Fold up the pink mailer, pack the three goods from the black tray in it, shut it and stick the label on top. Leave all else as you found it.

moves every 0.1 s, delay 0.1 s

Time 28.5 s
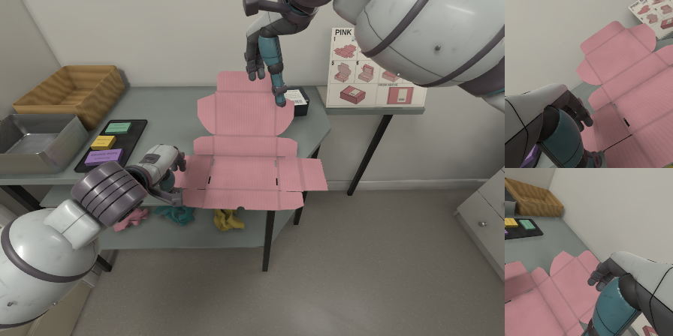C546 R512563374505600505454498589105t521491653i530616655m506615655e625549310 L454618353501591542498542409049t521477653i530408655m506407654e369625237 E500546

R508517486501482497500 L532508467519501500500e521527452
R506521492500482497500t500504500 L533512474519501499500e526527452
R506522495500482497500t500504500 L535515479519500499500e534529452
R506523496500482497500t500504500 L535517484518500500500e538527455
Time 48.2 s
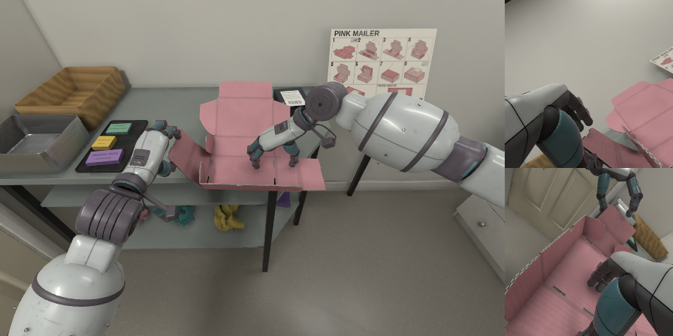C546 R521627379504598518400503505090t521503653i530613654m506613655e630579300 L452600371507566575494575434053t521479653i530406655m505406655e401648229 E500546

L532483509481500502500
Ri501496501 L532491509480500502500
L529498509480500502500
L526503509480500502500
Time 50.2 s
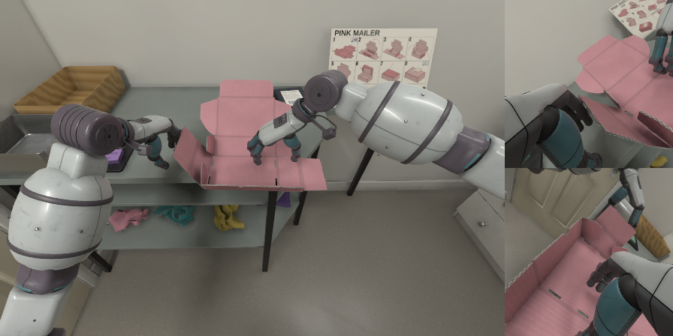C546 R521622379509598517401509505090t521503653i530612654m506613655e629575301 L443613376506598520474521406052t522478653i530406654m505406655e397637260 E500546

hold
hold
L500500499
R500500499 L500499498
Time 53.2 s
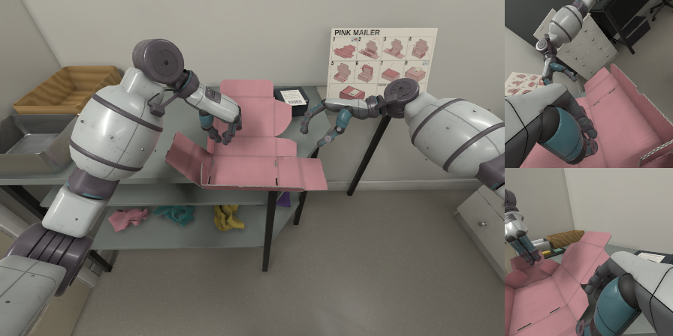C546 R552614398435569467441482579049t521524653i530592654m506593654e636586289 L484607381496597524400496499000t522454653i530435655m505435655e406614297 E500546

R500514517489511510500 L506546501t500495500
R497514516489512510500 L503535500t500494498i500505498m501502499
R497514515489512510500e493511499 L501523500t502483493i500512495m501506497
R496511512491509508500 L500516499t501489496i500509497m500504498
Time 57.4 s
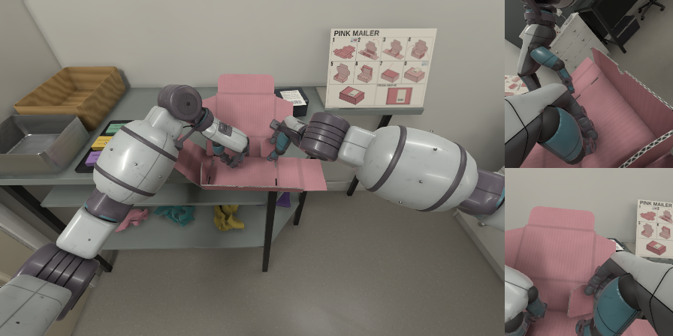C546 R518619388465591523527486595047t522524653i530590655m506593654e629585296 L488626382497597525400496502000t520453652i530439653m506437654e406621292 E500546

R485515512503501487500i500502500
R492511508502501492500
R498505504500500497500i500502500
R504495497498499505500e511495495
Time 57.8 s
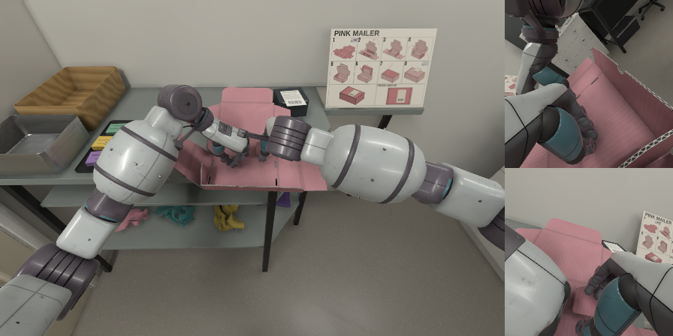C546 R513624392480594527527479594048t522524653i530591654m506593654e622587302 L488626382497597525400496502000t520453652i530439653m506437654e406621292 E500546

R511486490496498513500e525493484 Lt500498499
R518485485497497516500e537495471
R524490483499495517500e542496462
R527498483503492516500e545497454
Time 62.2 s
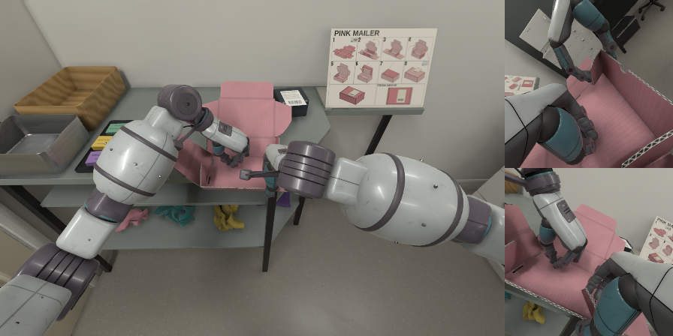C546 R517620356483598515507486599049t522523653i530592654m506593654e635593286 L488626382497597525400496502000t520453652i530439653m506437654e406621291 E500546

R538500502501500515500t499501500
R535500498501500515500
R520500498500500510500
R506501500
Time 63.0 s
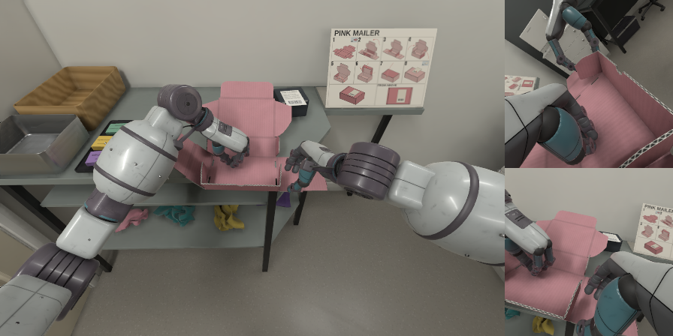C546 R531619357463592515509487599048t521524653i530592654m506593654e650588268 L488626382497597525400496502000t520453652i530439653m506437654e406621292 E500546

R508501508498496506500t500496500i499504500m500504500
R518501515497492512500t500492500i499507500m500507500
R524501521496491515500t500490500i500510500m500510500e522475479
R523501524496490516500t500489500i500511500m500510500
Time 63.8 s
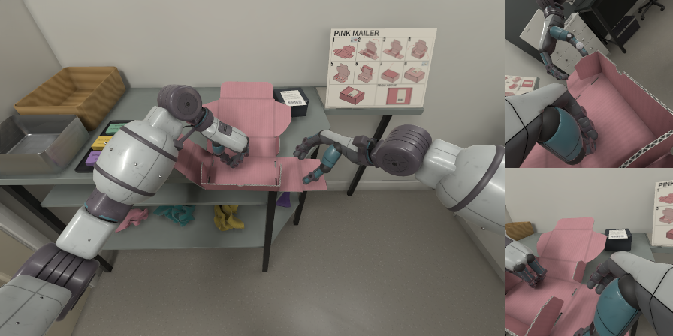C546 R542619371434575496490496599086t521505653i530611655m506612655e658578262 L488626382497597525400496502000t520453652i530439653m506437654e406621292 E500546

R513505533496491513500t500489500i500510500m500511500e481533510
R512507536496491514500t500489500m500511500e473540515
R510509538496490515500t500490498i500508499m500511499
R508508538497489515500t500490496i500511496m500511497
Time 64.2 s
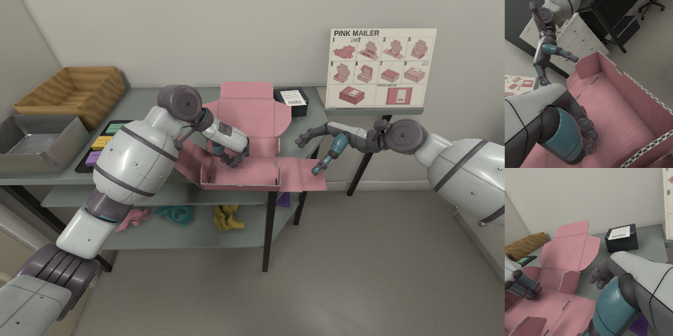C546 R548621385422560482476498597114t521490653i530623655m506626655e647593270 L487626382497597525400496502000t520453652i530439653m506437654e406621292 E500546

R504509536497489514500t500490495i500513495m500511496
R501510533497489512500t500489494i500513493m500511494
R497510528497490511500t501488493i500512493m500511493
R492509521498491508500t500489494i500511492m500511492
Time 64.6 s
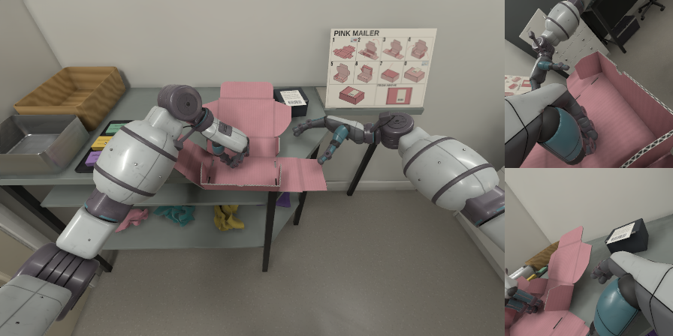C546 R549623398416542466460496592119t522478647i530639648m505640649e628603285 L487626382497597525400496502000t520453652i530439653m506437654e406621292 E500546

R486509512499493505500t497492495
R477507504500495503500t499495497e482503513
R470507498500497502500e488505505
R465506496501499501500e491508500
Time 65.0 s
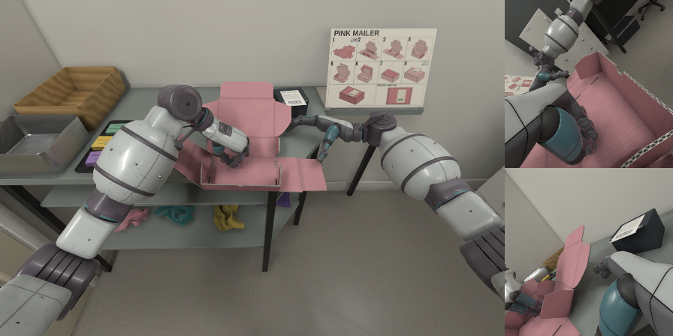C546 R542625402417534457452493587119t520468641i530648642m505649643e618604293 L488626382497597525400496502000t520453652i530439653m506437654e406620292 E500546

R466505490501501499500
R475504479502505497500
R486503469503509496500
R492503463504511496500
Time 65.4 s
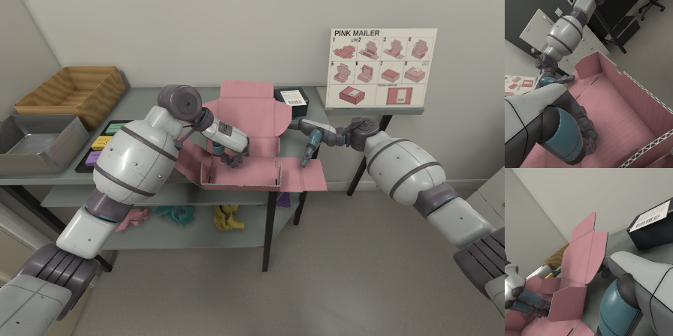C546 R530627395416537461455492589119t521467641i530648641m505649642e624609283 L488626382497597524400496502000t520453652i530439653m506437654e406621291 E500546

R492503462504511496500e539500457
R491503462504511496500e538493461
R491503465504511495500
R492504474504510494500
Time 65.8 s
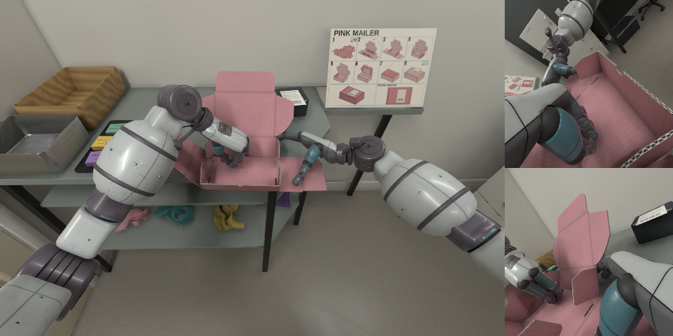C546 R526628379413545478470488595119t521467641i530649641m505649642e640606267 L488626382497597525400496502000t520453652i530440653m506437654e406621292 E500546

R493505484504509494500
R494505491504509494500
R494504494503509495500
R493503496502509496500
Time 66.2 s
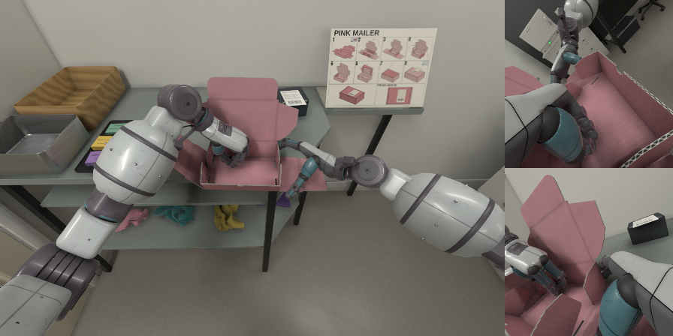C546 R523629372416554494484485597119t521467641i530650641m505649642e648597264 L488626382497597525400496502000t520453652i530440653m506437654e406621292 E500546

R492503497501508497500i500497501
R492502497501508497500e488529485
R495502499501506498500i501496502
Ri502495503 Lt500498499i501494502
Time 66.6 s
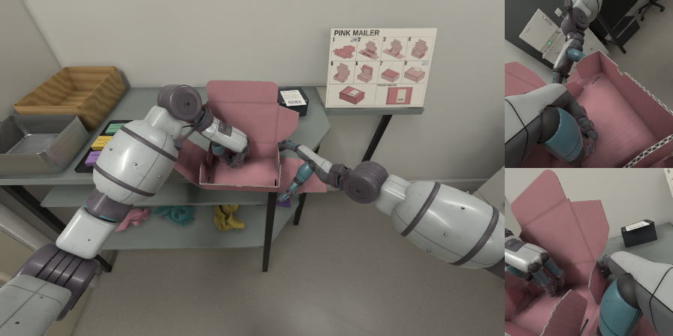C546 R521630371418557506495483598119t521467641i528651639m505649642e645604259 L487626381497597524400496502000t520453652i530440653m506437654e406621291 E500546

Ri503495503
hold
Rt500501500i502498501m500498501
R498502503500499500500t500505502i501499501m500495504
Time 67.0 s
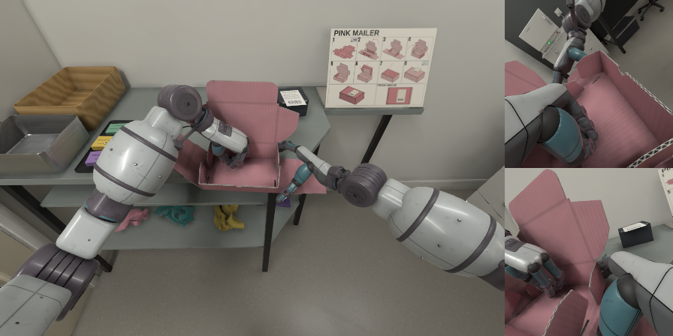C546 R521630371418557507496483599119t521467641i529650640m505649643e645605258 L487626381497597524400496502000t519453652i531440652m506437654e406621292 E500546

R498502505500499501500t500505503i501500500m500495504
R498501506501499501500t500505503m500495504
R498502506500498501500m500494504
R498500505498500503500t500499500m500494504
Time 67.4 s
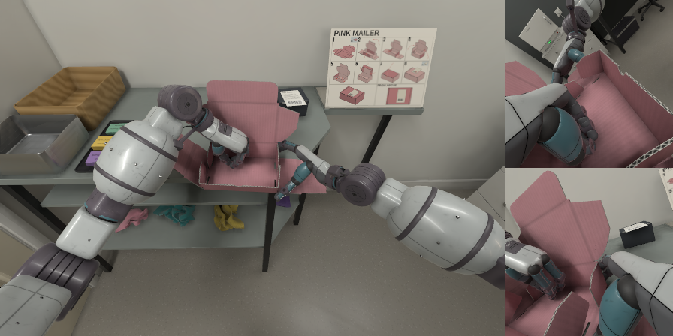C546 R520630372417555505495483598119t522472643i530650640m506642648e645604260 L487626382497597524400496502000t519453652i531440652m506437654e406621292 E500546

R498497504495502504500t500496497m500494503 Lt501498500
R497495503493503505500m500494503
R496494503493503505500t501502500m500499500
R496494503493504505500t504511505i500494503m501498500
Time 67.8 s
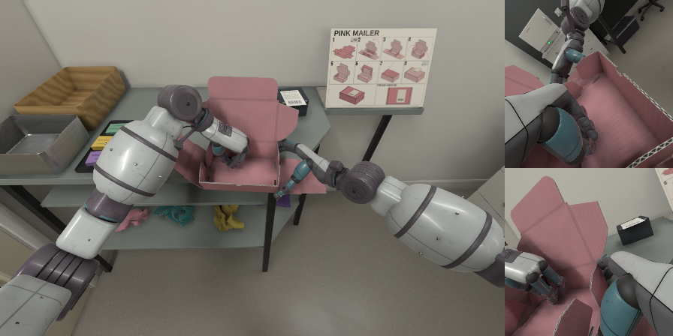C546 R519627372413549504500491600119t518470642i530650640m505638651e644605260 L487626382497597524400496502000t519453652i531440652m506437654e406621292 E500546

R496493503493504504500t506517508i499489505m501494501
R497496503494503503500t506520508i499488505m501491501
Ri500492503m501490501
R498500503t506518506i500496502m500488502 L498512501500500501500
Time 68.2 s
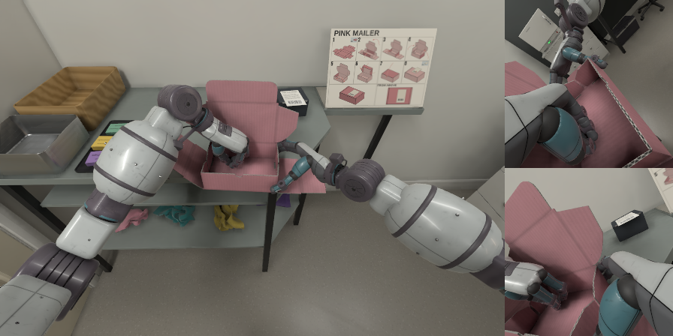C546 R518625372411545504503498600119t517476645i529639644m505638650e643608259 L487626382497597524400496502000t519454652i530441652m506437654e406621292 E500546

hold
Rt507517505
Rm500487503 Lt501498499
L498511501
L498494501t501503500i501487504m500495501
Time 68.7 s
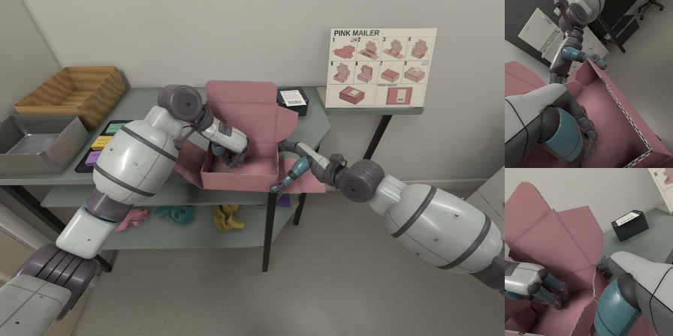C546 R518625372411545504503497600119t518479646i529640644m505638651e643608259 L487626382496597525400495502000t519454652i530441652m506437654e406620292 E500546

L499471502t501516501i502478504m499482501
R500501503499500499500 L501452504500499499500t501526501i500468502m500476501e506483519
R503501503t498513504m500486503 L502444505499499498500t500523501i499479500m500475500
R505502505500498500500 L503446509498499498500t500513500i499484499
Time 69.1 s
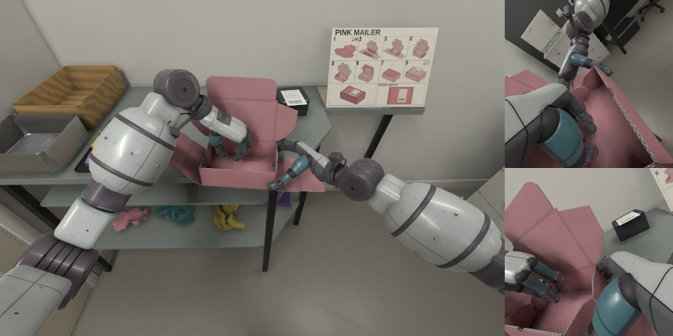C546 R518625373411546503503498600119t525479647i529641644m505638651e643607260 L488612382497597524400496502036t520472653i532414656m506417655e408614298 E500546

R506502507500497500500t496513504 L502449516498498498500t501504500i499494499
R506503508499497500500 L502460526498498498500
R506503509499497500500 L502473535499499498500i499500500
R506503508499497500500t497515503i501497501m500486502 L501486532t500499500i500501500
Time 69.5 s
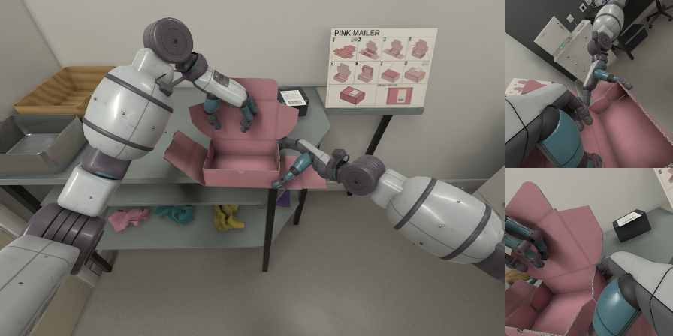C546 R520625376411545500499498600119t523478647i530641644m506638651e644602264 L489593391499598521400499500054t521480653i530404655m506406655e414602310 E500546

R505503506e503491506 L500494521500499500500t500499500i500501500
R503503502t495514503 L495494495
R501503500500499500500 L489489469i500501499
Rt493512503m500484503 L477486463500500496500m499501499
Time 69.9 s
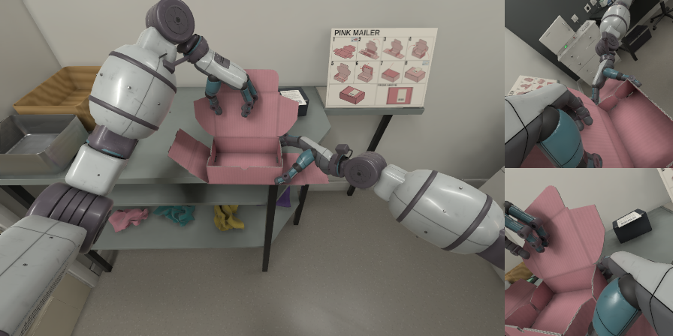C546 R522625378411545498497498600119t524480647i531642644m506639651e645599265 L487588394499598520400500499054t521479653i530405655m506405655e412600310 E500546

L464485470499501491500i500501500
L452491480498501486500e473518474
Rt499512503m499483503 L446497487497502483500
L444504491497502481500m500500501
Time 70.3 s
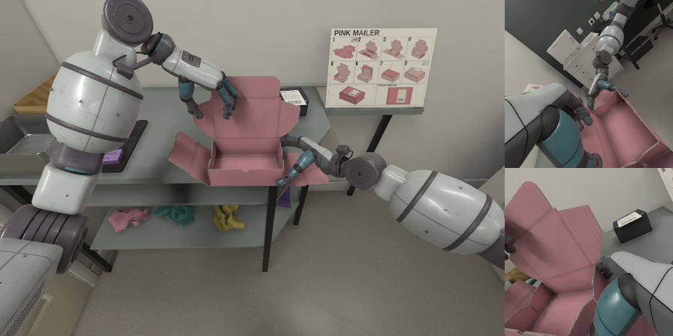C546 R522626378411545498496497600119t520479647i531641644m507639651e645599265 L472583382515597520401515500052t521479653i530406655m505406654e400608300 E500546

L444509493497502481500
L445516494497502481500
L447521494497502481500
L451528495497501481500e496522474
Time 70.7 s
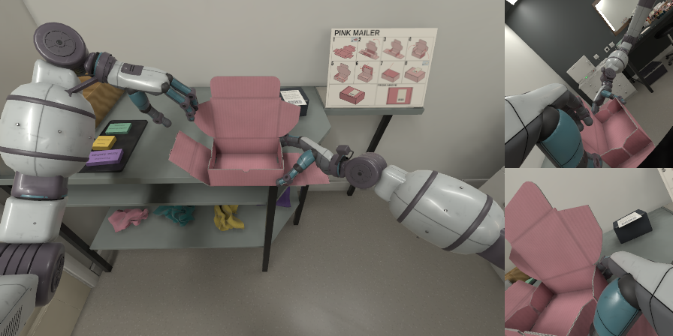C546 R522626378411545498496497600119t520479647i531641644m506639651e645599265 L449587379543589515410543503052t521479653i530406655m505406655e393616287 E500546

L455535496497502481500e502521477
L464544497497502482500
Rt500512503i500497501m499482503 L473550498497502482500
L486555499497502482500
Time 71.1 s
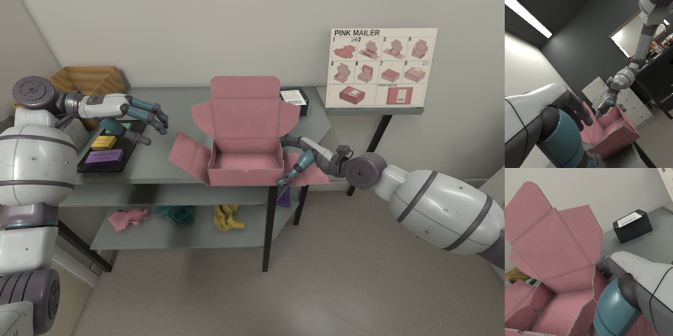C546 R522626378411545498496497600119t520479647i531641644m506639651e645599265 L433602378567574511426567503052t521479653i530406655m505406655e395625278 E500546

L496555500497502482500
L501538500498501488500
L501516499
L500502500
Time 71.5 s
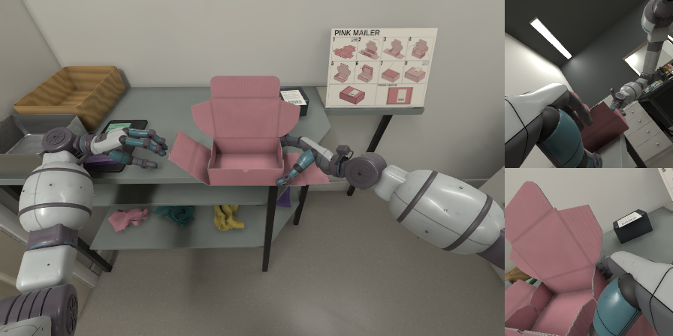C546 R522626378411545498496497600119t521479647i531641644m506638651e645599265 L431619377582557507443582502052t521479653i530406655m505406655e401631275 E500546

L500501500
hold
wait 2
L500500501
Rt498511503i500498501m499481503
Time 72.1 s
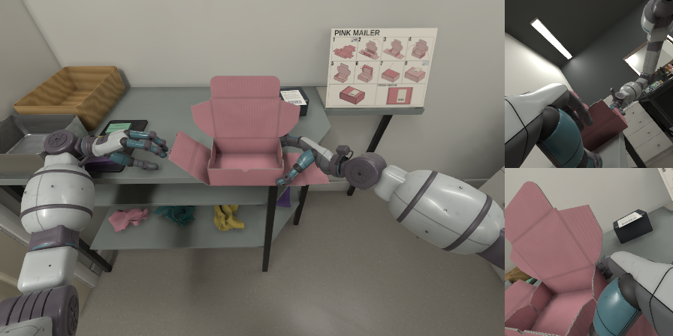C546 R522626378411545498496497600119t521479647i531641644m506639651e645599265 L431619377581558507442581502052t521479653i530406655m505406655e401630275 E500546

hold
hold
L513497506500501499500
L526492510500502499500
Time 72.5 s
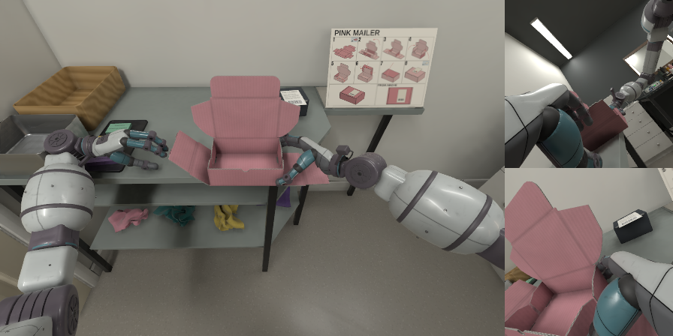C546 R522626378411545498496497600119t521479647i531641644m506638651e645599265 L433619378581558506442582502052t521479653i530406655m505406655e402630276 E500546

R500502500 L532486508
L531482503
L533482500
L535486500500500501500
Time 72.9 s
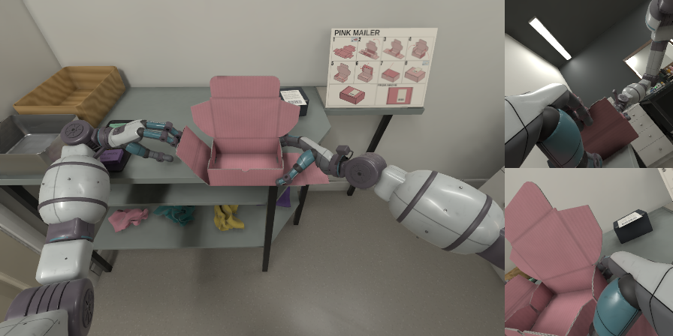C546 R522626378411545498496497600119t521479647i531641644m506638651e645599265 L447612380581558505442581503052t521479653i530406655m505406655e408632279 E500546

L537492502499500504500
L537497503499500507500
Ri500499501m499482503 L536502504499499511500m501499499
L535505505498499514500
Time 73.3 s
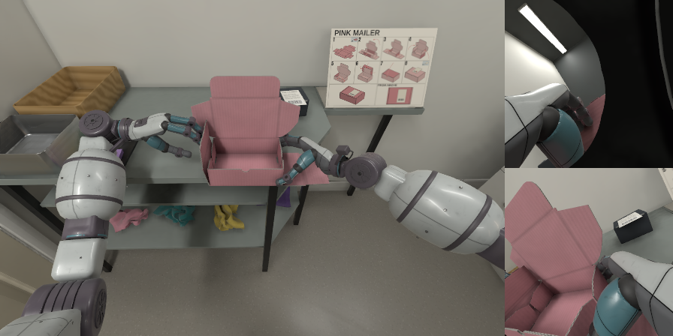C546 R522626378411545498496497600119t521479647i531641644m506638651e645599265 L463610381575566505433575502052t521479653i530407654m506406655e413632280 E500546

L530505504498499517500i499498500
L525505504498499518500
L520504503499499519500
L517503503499499519500
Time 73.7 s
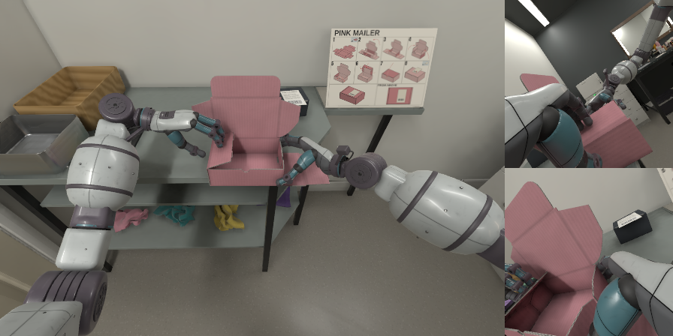C546 R522626378411545498496497600119t520479647i531642644m506638651e645599265 L473613383554584503416554499053t521479653i529406654m506405654e411628285 E500546

L514504502499499519500i500499501m499501501
L512504502499500518500m499500501
L507503502500500511500i500501500
Lm500499501
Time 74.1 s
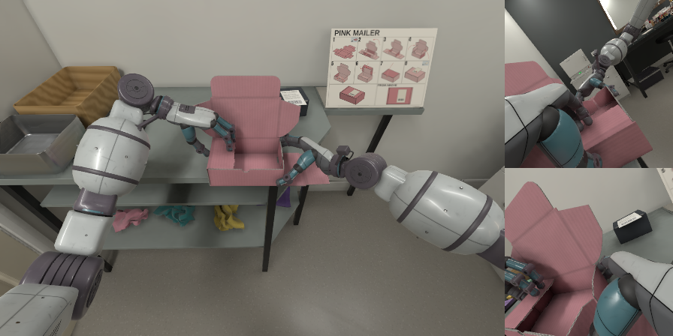C546 R522626378411545498497497600119t520479646i531642644m506638651e645600265 L477614383533594503406533498053t521479653i529405655m506406654e409622291 E500546

Lt501499500
L499501501500500500500
L500502501500500501500t500498500i500502500m500501501
L501505501499500506500t500495500i500505500m500505500
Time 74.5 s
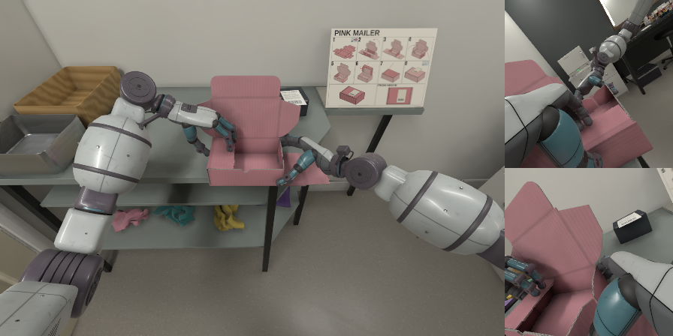C546 R522626378411545498497497600119t520479646i531642644m506638651e645599265 L477614383532595503405532498052t521479653i529406655m506406655e409622291 E500546

L502507501499500512500t500499500
Rt500511503i500499500m499482503 L503508501499500514500t500501500i501505500m500502500
L503509501500499515500i501505500m500500499
L503509501500500515500t501500500i500501500m500501500
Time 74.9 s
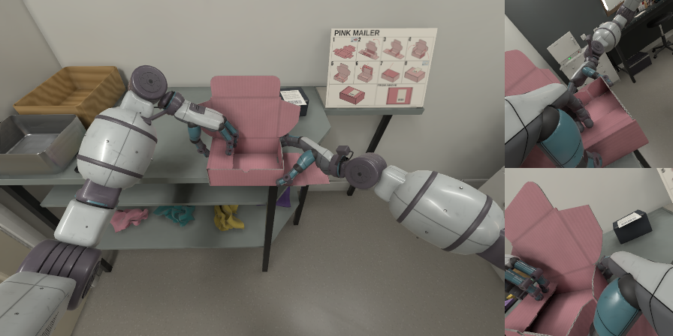C546 R522626378411545498497497600119t521479646i531643643m506638651e645599265 L477617384513599502401513497047t521478653i530413655m506409654e408618295 E500546

L503508501499500514500t501493499i500503499m500502499
L502507501499500511500m500503500
L500507500500500509500
L500507500500500508500i500502500m500502500
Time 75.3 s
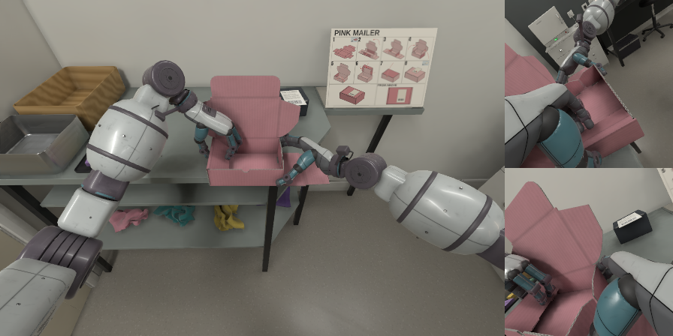C546 R522626378411545498497497600119t521479646i531643643m506638651e645600265 L477620384495600502400495498041t522474653i530415654m506411654e408614298 E500546

L500507501500500508500t500496500
L500506501500500508500i500502500
L499505500500500507500i500502500m500501500
L499504500500500504500t500496500i500503500m500502500
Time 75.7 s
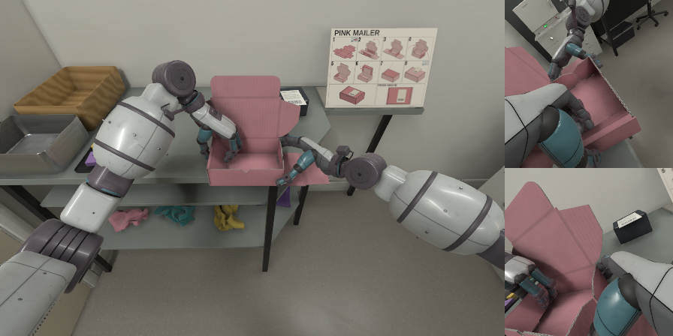C546 R522626378411545498496497600119t521479646i531643643m506638651e645600265 L477622384484599502401484497037t522472653i530417654m506412654e409612301 E500546

L499503500t500496500
L498502500t500496500i500503500m500502500
L498502500t500495500i500504500m500503500
L498502501t500494499i500505499m500503500
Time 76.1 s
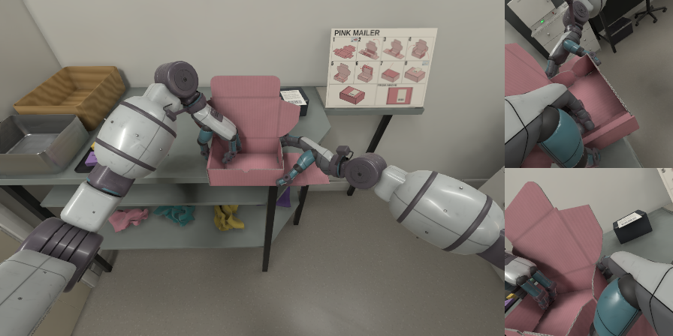C546 R522626378411545498496497600119t521479646i531643643m506638651e645599265 L476623384483598502402483497032t522469653i530419654m506415654e408612300 E500546

Lt500493499i500506499m500504500
L499501500t500492498i500507498m500504499
Lt500491498
Lt500490498i500507498m500503499
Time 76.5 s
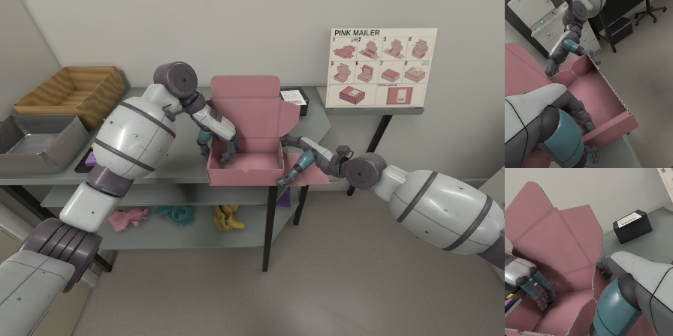C546 R522626378411545498496497600119t521479646i531643643m506638651e645599265 L476623384483598502402483497024t522466652i530422653m506419653e408612300 E500546

Lt501490498
Lt501489498i499506499m500502500
L500500500500500498500t501488497i499506499m500502500
L499500500500500496500t501487497i500507499m500503500
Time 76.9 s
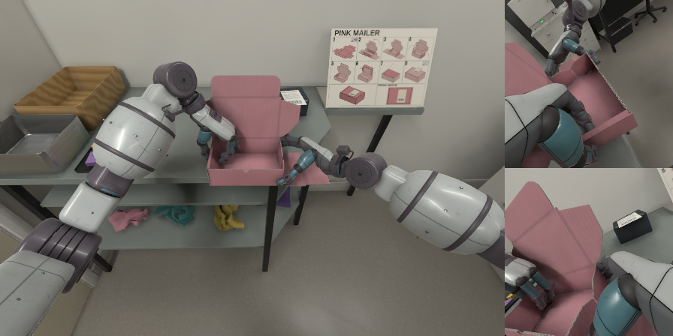C546 R522626378411545498496497600119t521479646i531643643m506638651e645599265 L475623384484599502401484497020t522464652i529425653m506422653e408612300 E500546

L499500501500500494500t501486496i500508498m500503499
L499499501500500494500t501485497i500508498m500503500
L500499500500500494500t501485497i500507498m500503500
L500499500500500493500t501484496i500507498m500503500
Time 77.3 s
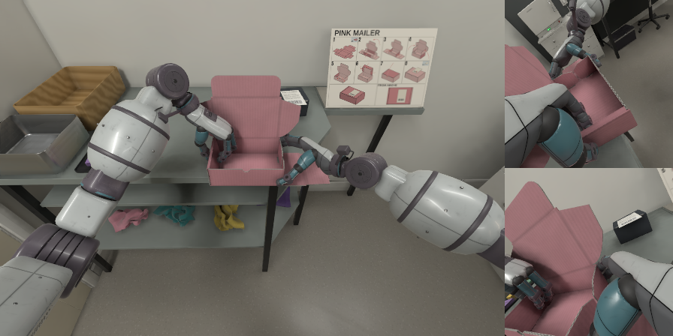C546 R522626378411545498496497600119t521479646i530643643m506638651e646599265 L475623384492600502400492497012t522460652i530430653m506426653e407614298 E500546

L500500500500500493500t502483495i500508498m500504499
L500500501501500494500t502482494i500509497m500504499
L500499501501501494500t502482494i499509497
L500499500500501494500t502482494i499509497m500503499
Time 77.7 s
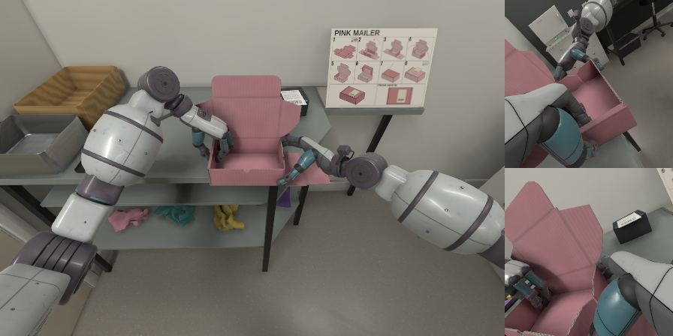C546 R523626378411545498497497600119t521479646i530643643m506638651e646599265 L474622384501600502400501497005t522457651i530432652m506430652e406616295 E500546

L500500500500500494500t502481494i499510497
L500500500500500494500t502480494i500512496m500504499
L499500500500500494500t502479493i500513495m500505499
L499500500500500494500t503478492i500515494m500506498
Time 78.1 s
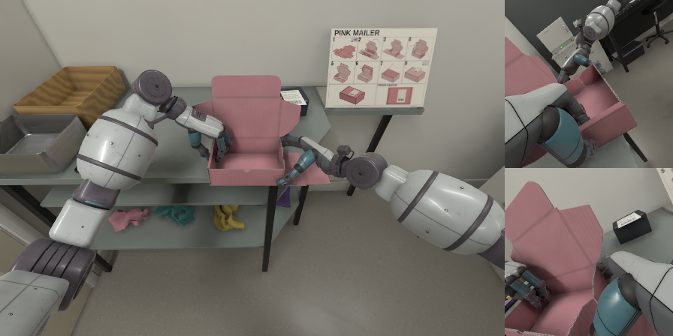C546 R522626378411545498497497600119t521479646i530643643m506638651e645599265 L473622384510600502401510497004t522455652i530432654m506430653e405618293 E500546

L499500500500500495500t503477491i499516493m501507497
L500500501t503476491i499517493
Lm501508497
hold
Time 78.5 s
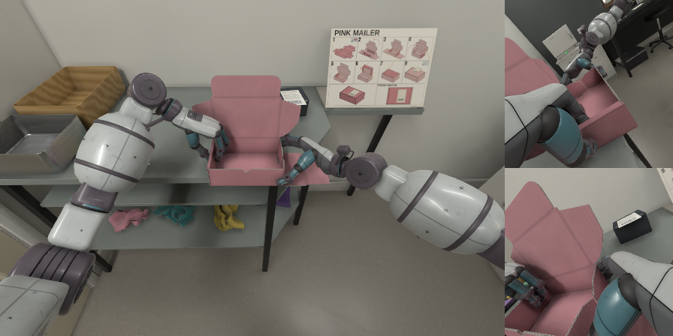C546 R522626378411545498497497600119t521479646i530643643m506638651e645599265 L473622384514599502401514497003t521455652i529432654m507430653e405619292 E500546

hold
L501502500500500503500
L502504500500500507500
L502505500500500510500
L502507500499500510500
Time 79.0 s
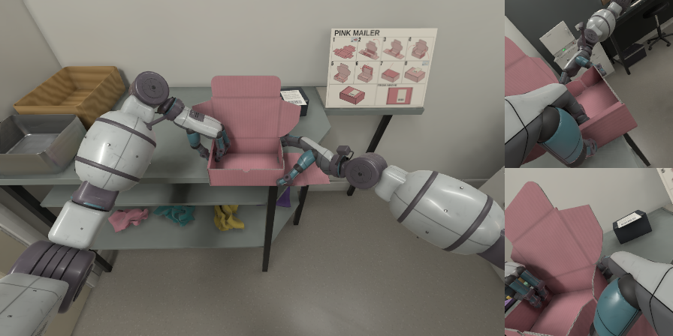C546 R522626378411545498497497600119t520479646i530643643m506639651e645599265 L473623384507600502400507497003t521455652i529432654m507431653e405617294 E500546

L502508501499500510500
L501510501499500511500
L501511500499500511500
L501513501499499511500
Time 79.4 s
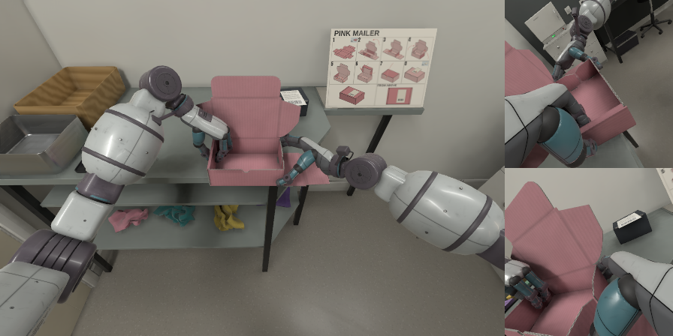C546 R522626378411545499497497600119t520479646i530643643m506639651e645600265 L474623384492600502400492498003t521456652i528433653m507431652e406614298 E500546

L500515500499500511500t503474490m500505498
L499516500499500511500
L499516501499500508500
hold
